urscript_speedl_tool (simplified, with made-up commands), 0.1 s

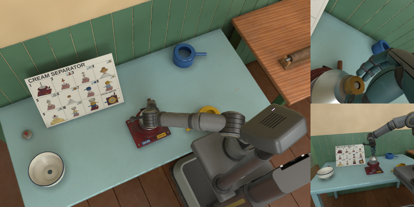R 45 1339 570, 0 100 0, 15 1 99, 35, tips 13 15 104, 18 63 105, 3 63 106. Base. Camera 2266, 5 91 42, 100 -5 0

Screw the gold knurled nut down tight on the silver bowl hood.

speedl(in_tool([-0.003, -0.003, 0.001, 0.01, -0.02, -1.97]), a=5)
rq_move(144)
set_thumb([0.000, 0.000, 0.000])
set_index([0.000, 0.000, 0.000])
set_middle([0.000, 0.000, 0.000])
set_base([0.000, 0.000, 0.00])
